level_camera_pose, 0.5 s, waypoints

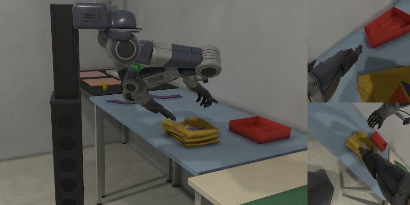R 3 469 1409, 0 100 0, 77 0 63, 30, tips 55 104 74, 27 144 97, 5 153 102, -17 144 98, -40 123 85. L 239 452 1637, 0 100 0, -75 0 -66, 0, tips 64 -95 80, 23 -81 105, 5 -84 111, -13 -78 106, -32 -69 91. Base. Camera 564, 1 25 97, 100 -2 0
R501617602500600500577500563030t500500500i500500500m500500500r500500500l500500500 L560613659500600500425500434000t500500500i500500500m500500500r500500500l500500500 B500500500

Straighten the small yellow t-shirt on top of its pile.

Rt501500501 Lm500501500 B527427572
